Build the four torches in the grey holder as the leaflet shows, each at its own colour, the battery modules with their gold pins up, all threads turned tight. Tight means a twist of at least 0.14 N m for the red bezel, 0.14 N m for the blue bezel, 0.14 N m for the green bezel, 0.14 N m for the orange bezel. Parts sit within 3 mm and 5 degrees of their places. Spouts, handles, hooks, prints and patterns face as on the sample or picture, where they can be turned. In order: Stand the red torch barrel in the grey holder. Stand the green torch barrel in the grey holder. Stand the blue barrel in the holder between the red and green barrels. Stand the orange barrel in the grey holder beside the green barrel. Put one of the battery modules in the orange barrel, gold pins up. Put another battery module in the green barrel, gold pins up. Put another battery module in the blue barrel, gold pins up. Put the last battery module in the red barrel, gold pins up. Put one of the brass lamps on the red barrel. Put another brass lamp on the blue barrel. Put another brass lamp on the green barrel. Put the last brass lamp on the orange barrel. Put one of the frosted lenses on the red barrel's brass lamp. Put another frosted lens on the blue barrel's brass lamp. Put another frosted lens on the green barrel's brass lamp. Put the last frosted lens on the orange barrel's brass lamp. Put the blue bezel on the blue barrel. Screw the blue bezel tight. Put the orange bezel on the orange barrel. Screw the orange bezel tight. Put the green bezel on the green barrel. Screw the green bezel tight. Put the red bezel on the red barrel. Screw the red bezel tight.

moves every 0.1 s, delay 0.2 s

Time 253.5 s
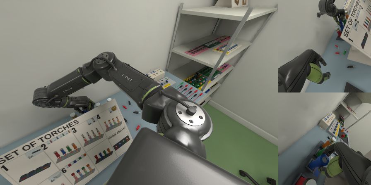C544 R420624342500600500575500566033t514521624i524571626m506568625r490542558l478541552e471550338 L360598258500600500497500400013t515473624i515434625m507456574r490460566l479461560e390547166 E441544

R502499501499452501500t501500500m500503501r500499506l501498503
R502499501499452500500l500500504
R501498501499452500500r500501503
R500499500499451500500r500500502l500500503
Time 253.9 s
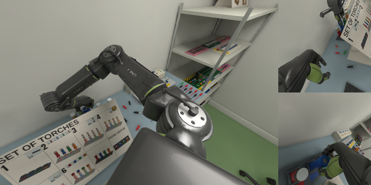C544 R420624343500600500527500596044t515517624i524576626m506575625r490539562l479539555e479545344 L360598258500600500497500400013t515473624i515434625m507456574r490460566l479461560e390547166 E441544

R500499500500451500500e534492515
R500499499499452500500r500500501e537499515
R499498499499452500500e539509515
R499499500499453501500
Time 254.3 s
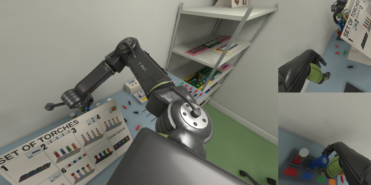C544 R419624343500600500454500589043t515518624i524576626m506576626r490540566l478539559e493541351 L360598258500600500497500400013t515473624i515434625m507456574r490460566l479461560e390547166 E441544

R500499501499457501500
R500499501499462500500e512491501
R499499500499468500500
R499498500499476501500e502498500
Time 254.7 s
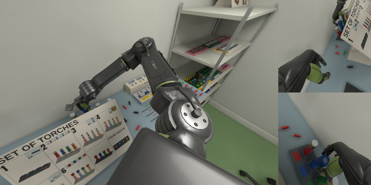C545 R419624342500600500408500538043t515518624i524576626m506576626r490540566l478539559e507543356 L360598258500600500497500400013t515473624i515434625m507456574r490460566l479461560e389547166 E441544

R500498500500485501500e504506502
hold
hold
R501499499500500500500
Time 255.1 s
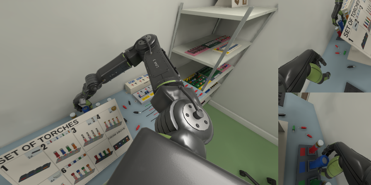C544 R418624343500600500400500502043t515518624i524576626m506576626r490540566l478539559e510541356 L360598258500600500497500400013t515473624i515434625m507456574r490460566l479461560e390547166 E441544

hold
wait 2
Rt500505500i500493500m500495500
Re501505501
Rt500505500m500494499
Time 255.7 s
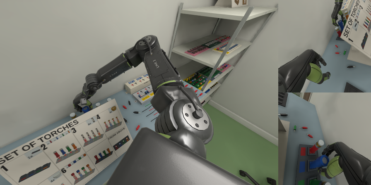C544 R418624343500600500400500501042t515518624i524576626m506575626r490540566l478539559e510542356 L360598258500600500497500400013t515473624i515434625m507456574r490460566l479461560e389547166 E441544

R501499499i500497499m500498499e501506501
Rt501511498i499493498m500495498r500500498l501501498e501506501
R500499499500502500500t501520495i499489497m500492497r500500497
R501499499500511500500r500500497l501500497
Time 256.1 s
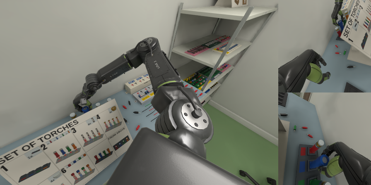C545 R418624343500600500400500501032t515522625i524570626m506569625r490540566l478539559e511543357 L360598258500600500497500400013t515473624i515434625m507456574r490460566l479461560e389547166 E441544

R501499499500521500500i499488497r500500497l500500498
R502499499501532500500t503513497i498491498m500496499r500500497l500500498e493515500
R502499499501542500500t503508499i498493499m500498500r500500497l500500498
R502499500501547501500t504508499r500500497l501501498
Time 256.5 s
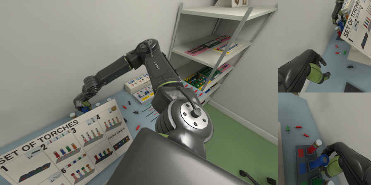C545 R418624343501600500403501523029t513524624i525569625m506567624r490540562l479540556e511545357 L360598258500600500497500400013t515473624i515434625m507456574r490460566l479461560e389547166 E441544

R502499500501549500500i499493499l500501498
R502499499501549500500t503508499i499494499m500499500r500501497l500501498
R502500499501549500500t502506499i499495499r500501498e456504484
R502500499500549499500t502504499i499496499m500501500r499502499
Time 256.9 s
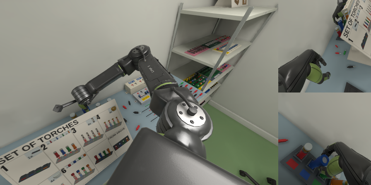C544 R419624343500600500441500581030t515523624i524569626m506567624r490540559l479541553e502550356 L359598258500600500497500400013t515473624i515434625m507456574r490460566l479461560e389547166 E441544

R502499499500549499500t502503499r499501501l500500501e459504480
R501500499501549499500i500497499r500500503l500499502
R501500498501549499500t502506499i500496499m500499500l500499502e465505478 Le499500503
R502500498500549500500t502510499i499494499m500497500r500500501e467497477 Le500501501
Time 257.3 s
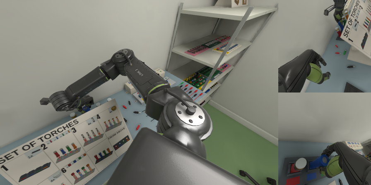C544 R419624343500600500511500599032t515522624i524569626m506568625r490542558l478541553e486552349 L360598258500600500497500400013t515473624i515434625m507456574r490460566l479461560e389548166 E441544

R502499498500548500500t503514498i499492499m500496499r500501498l500501499e472493477
R501499499501540500500t503513498l501501498
R501499500501530500500t502509498i499493498m500498499r500501497l501501498e483501485
R502499500500517500500t502505499i499495499m500499500l500501498
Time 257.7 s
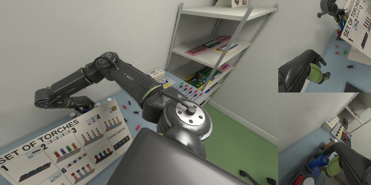C544 R420624342500600500574500567029t515523624i524569626m506567625r490542559l478541554e472551340 L360598258500600500497500400013t515473624i515434625m507456574r490460566l479461560e390547166 E441544

Rt502504499i499496499m500501500r499500500l500500499
Rt502504499r500499502l500499501
Rt502503500r500499503l501499503
Rt502504500r500499503
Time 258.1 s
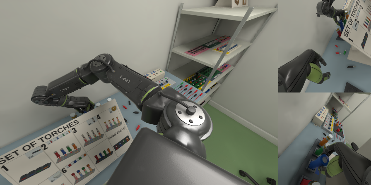C544 R420625342500600500587500549031t515522624i524569626m506568625r490542557l478541552e468551336 L360598258500600500497500400013t515473624i515434625m507456574r490460566l479461560e390547166 E441544

Rt502505499
R501499501t501503500i500498500r500501500
Rt500500499i500499500r500500499l500500499
R501499500500497500500t500498500i500502500m500502500
R502499500500490500500t500496500i500504500m500504500r500500499
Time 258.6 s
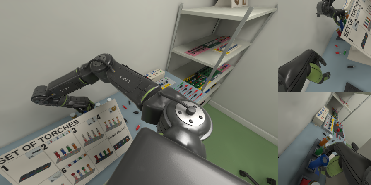C544 R420625342500600500587500550032t515522625i524569626m506568625r490541560l479540555e468551336 L360598258500600500497500400013t515473624i515434625m507456574r490460566l479461560e390547166 E441544

R502499501500479500500t500495500i500508499m500506500r500500501l500500501
R502499501499465500500i500506499m500505500r500499503
R502499501499456501500t500499500i499502500r500499505l500500503
R502499501499452501500t500501500e520482514
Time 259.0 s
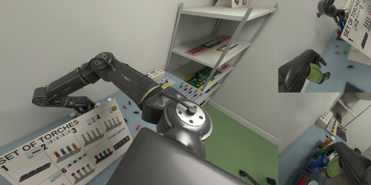C544 R420625342500600500577499564040t515518624i524574626m506572625r490541560l478540554e470550338 L360598258500600500497500400013t515473624i515434625m507456574r490460566l479461560e390547166 E441544

R502499501500451500500
R501499501500452500500t500501500r500500502l500500502
R501499501499452500500
R500499500499452500500e539502521
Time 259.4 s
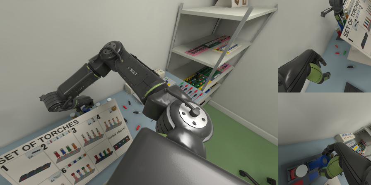C544 R420624343500600500516500599043t515517624i523576626m506575625r490540564l478540557e479542344 L360598258500600500497500400013t515473624i515434625m507456574r490460566l479461560e390547166 E441544

R500498500499452500500l501499502
R500499500499451500500l501499501e543510518
R499498500499452501500
R499499500499455501500
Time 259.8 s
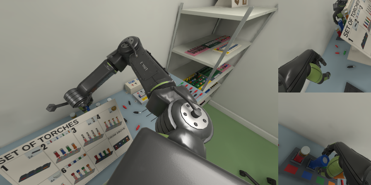C544 R419624343501600500446500584043t515518624i523576626m506575625r490540566l478540559e495541352 L360598258500600500497500400013t515473624i515434625m507456574r490460566l479461560e390547166 E441544

R499499501499460500500
R499499500499468500500e513502503
R499498500500477501500
R500499500500488501500
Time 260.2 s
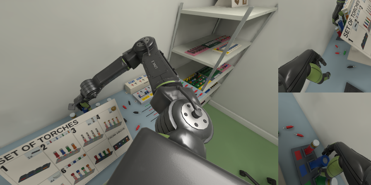C545 R419624342501600500405501530043t515518624i523576626m506575625r490540566l479539559e508542356 L359598258500600500497500400013t515473624i515434625m507456574r490460566l479461560e389547166 E441544

hold
hold
R501499500500500500500t500501500i500498499
Rt500505500i500494499m500496500
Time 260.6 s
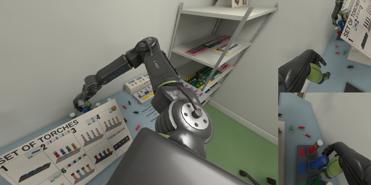C545 R418624343500600500400500509043t515518624i523576626m506575625r490540566l479539559e510543357 L360598258500600500497500400013t515473624i515434625m507456574r490460566l479461560e389547166 E441544

R501499499i500495500
R501498499t500505500i500496500m500496500
R501498499i501500500m500499500
Rt501516496i499494498m500494498r500500498l500500499
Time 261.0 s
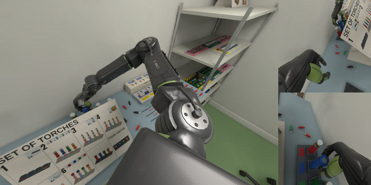C545 R418624343500600500400500509035t515521624i523571625m506572625r490540566l479539559e510543357 L360598258500600500497500400013t515473624i515434625m507456574r490460566l479461560e389547166 E441544

R501499499500503500500t503528491i498487496m500489496r500500497l500500497
R501499499500513500500t503527491i498485496m500489496r500500497
R502499499500525500500t503525492i498483496m499488497r500500497l501501497
R502499499501536500500t503517496i499486497m499492498r500500497
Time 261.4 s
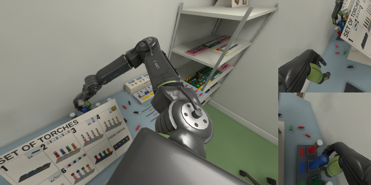C545 R418624343500600500401500511029t515526624i523571625m506569624r490540564l479539558e510543357 L360598258500600500497500400013t515473624i515434625m507456574r490460566l479461560e389547166 E441544

R502499499501544500500t503514497i499490499m500494499r500500497l501501498
R502499499501548500500t503511497i499493498m501497499r500500497l500500498
R502500499501549500500t503510498i499494499m500499500l500500498
R502500500501549500500t502508499i499495499r500501497l500500498
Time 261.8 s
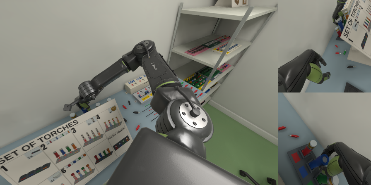C545 R419624343500600500418500558028t514525624i524570625m506567624r490540561l479540555e505546356 L360598258500600500497500400013t515473624i515434625m507456574r490460566l479461560e389547166 E441544

R502500499501548499500t502507499m500499500l500501498e459503483
R502500499500548499500t502506499
R502500499500549499500t503505499i499496499m501500500r499502499
R501500499501549499500t503504499r499502500
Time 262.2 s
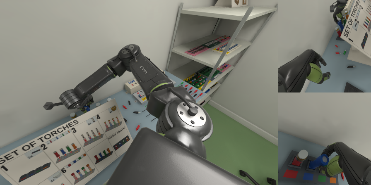C544 R419624343499600500478500597030t514524624i524571625m506568625r490541557l479541552e490548351 L360598258500600500497500400013t515473624i515434625m507456574r490460566l479461560e389547166 E441544

R501500498501547499500r500501501l500500501e471510480
R502500498500539500500t502507499i499494499m500499499r500500501e475500481
R502500499500528500500t502510498i499493499m499497499e482493485
R501499500500516500500t502512498i499492499r500501499l500500499
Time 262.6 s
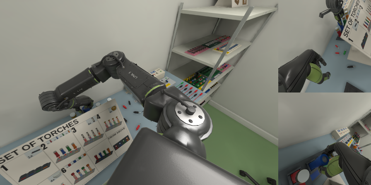C544 R420624342500600500549500587031t515524624i524570625m507568625r490542557l478541552e476553343 L360598258500600500497500400013t515473624i515434625m507456574r490460566l479461560e390547166 E441544

hold
Rt503512498i499491498m500497499
Rt503510498i499493498m500498499r500500499
Rt503507499i499494499m500499500
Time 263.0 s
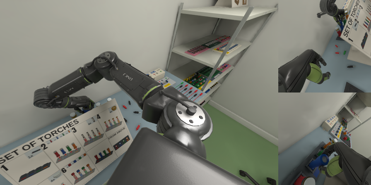C544 R420624342500600500571500571029t515524624i524570626m506567624r490543557l478541552e471551339 L360598258500600500497500400013t515473624i515434625m507456574r490460566l479461560e390547166 E441544

Rt502506499i499495499m501500500
R502500501t502505499r500500501l501500501
Rt502504499i499496499r500499502l501500502
Rm500501500r500499502l501499502
Rt502507499i499495499m499500500r500499502
Rt503510499i499493499m500498500r499500500
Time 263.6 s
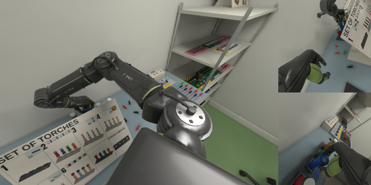C544 R420624342500600500570500571030t515523624i524570626m507568624r490543557l479541552e472551339 L360598258500600500497500400013t515473624i515434625m507456574r490460566l479461560e390547166 E441544

Rt503512498m500496499r499501499l500501499
Rt501506499i499496499m500498499r500500499
Rt500499500i500500499m500501500r501500500l500499500
R502500501500496500500t500497500i500502500m500503500l500499501
R502500500500489500500t500496500i500504500m500505500
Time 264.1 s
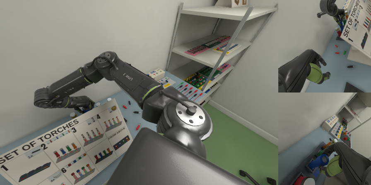C544 R420624342500600500570500571030t515524624i524570626m506567624r490542558l478541552e472551339 L360598258500600500497500400013t515473624i515434625m507456574r490460566l479461560e390547166 E441544

R501499500500478500500t500496500i500505500m500505500
R501498501500464501500
R502498502500455501500m500502500r500500501
R502499501499453500500m500502500r499499502l500500502
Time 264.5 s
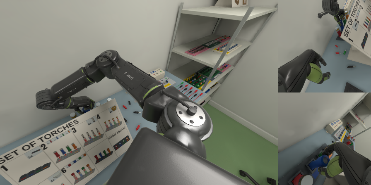C544 R420625342501600500556500583039t515519625i524574625m506572624r491542558l478540553e474549341 L360598258500600500497500400013t515473624i515434625m507456574r490460566l479461560e390547166 E441544

R502499501499453500500r499500503e529487516
R501499501499452500500m500501501r499500503
R500498500499452500500r500500503l500500502
R500498500499453500500
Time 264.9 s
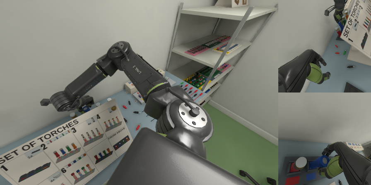C544 R420624343500600500490500599042t515518625i524576625m506575625r490542560l478540555e485543348 L360598258500600500497500400013t515473624i515434625m507456574r490460566l479461560e390547166 E441544

R500498500500457501500r500500502e535506513
R500498500500466501500r500500502l501500502
R500499500499478500500
R499499500500491500500r500499501
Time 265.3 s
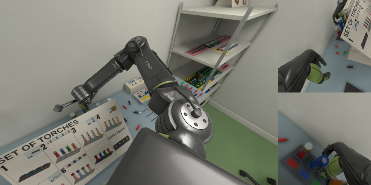C544 R419624343500600501427500569043t515518625i524576625m506575625r490542564l478540557e501542355 L360598258500600500497500400013t515473624i515434625m507456574r490460566l479461560e389547166 E441544

Rr500499501l500499501
R501499499
hold
Rt500506500i500495500m500495500
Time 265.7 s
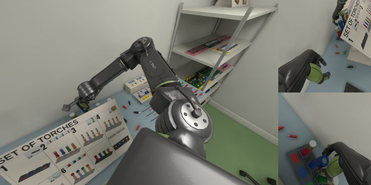C545 R419624343500600501415500553043t515518625i524576625m506575625r490541565l479540559e505543356 L360598258500600500497500400013t515473624i515434625m507456574r490460566l479461560e389547166 E441544

hold
R501499499t500505500i500495500m500495500
Rt501503499i500499500m500499499
Rt501512497i499495499m500495498r500500498l501500499
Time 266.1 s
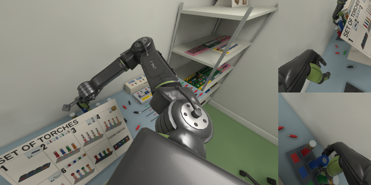C544 R419624343500600501415500553035t515521625i524572625m506571626r490541566l478539559e505543356 L360598258500600500497500400013t515473624i515434625m507456574r490460566l479461560e389547166 E441544

Rt502522494i499491498m500491497r500500497l501500497
R501499499500508500500t502522494i499489497m500490497r500500497
R502499499500522500500t502521494i499487497m499489497r500500497l501501497
R502500499500535500500t502519495i498488497m499490497r500500497
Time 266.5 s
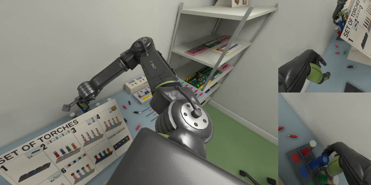C544 R419624343500600501415500553030t515525624i524571625m506569625r490540564l479539558e505543356 L360598258500600500497500400013t515473624i515434625m507456574r490460566l479461560e389547166 E441544

R502500500501545500500t503518496i498490498m500492498r500500497l500501498
R502500500501551500500t503516496i499492498m500494498r500500497l500500498
R502500499501553500500t502513497i499493499m500495498l500500498
R501500499501553500500t502511498i499494499m500496499r500501497l500501498
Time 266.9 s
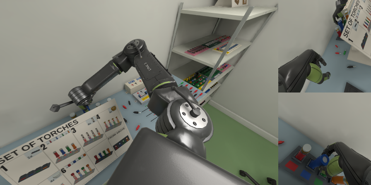C544 R419624343500600500450500587029t514525624i524570625m506568625r490540560l479540555e495544353 L360598258500600500497500400013t515473624i515434625m507456574r490460566l479461560e389547166 E441544

R501500499501554500500t502509498i499495499l500501498
R501500499501554499500t502508498m500497499
R502500499500553499500r500501499l500501499e470508477
R502500500500547500500e475500479
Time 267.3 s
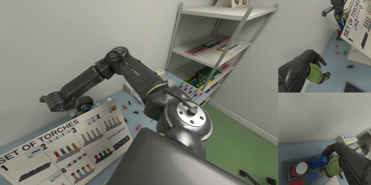C544 R419624343499600500528500596030t514524624i524571625m506568625r490541557l478541552e479549345 L360598258500600500497500400013t515473624i515434625m507456574r490460566l479461560e390547166 E441544

R501499501501537500500t502512498i499494499m500496499r499502499e482499483
R502500501501524500500t502515497m500495498
R502500500500510500500i499493498
Rt502514497
